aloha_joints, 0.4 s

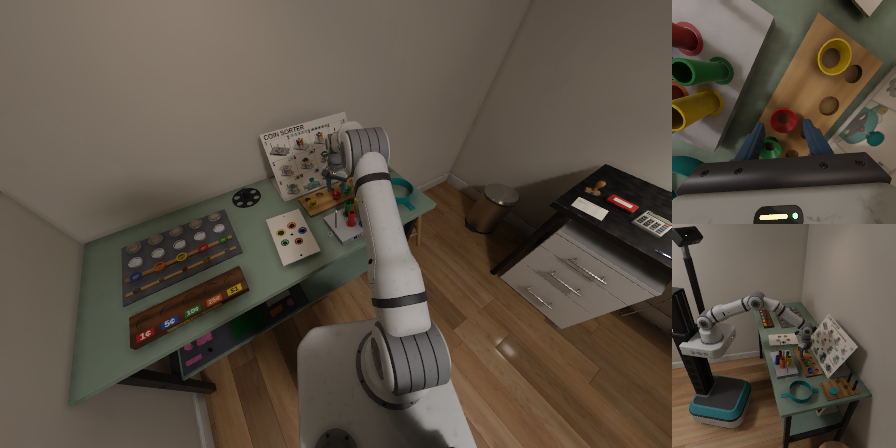R joints -3 59 64 0 57 33, 750 33 72, 0 0 -100, 51 86 0, 54. Torso joints 522. Base. Camera 0 139 748, 63 -9 -77, -14 -99 0
[-0.047, 1.026, 1.126, 0.002, 0.993, 0.582, 0.49, 0.522, 0.000, 0.000, 0.000]

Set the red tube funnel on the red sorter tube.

[-0.046, 1.043, 1.127, 0.002, 0.973, 0.581, 0.49, 0.522, 0.000, 0.000, 0.000]
